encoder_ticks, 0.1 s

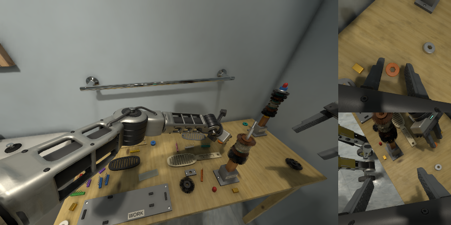R joints 122 73 -117 93 -48 84 -76, 417 -311 1003, -3 56 -83, 100 5 1, 81. L joints 76 -6 -101 52 -113 34 27, 588 -157 801, 48 -47 -74, -70 -71 0, 38. Torso joints 357. Base. Camera 126 18 1247, 80 17 -58, 21 -98 0
3436,2878,713,3111,1505,2998,1187,81,2916,1977,895,2638,759,2440,2353,38,357,0,0,2048

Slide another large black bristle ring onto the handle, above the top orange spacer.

3387,2898,697,3108,1467,2911,1225,81,2887,1950,893,2578,771,2416,2317,38,357,0,0,2048
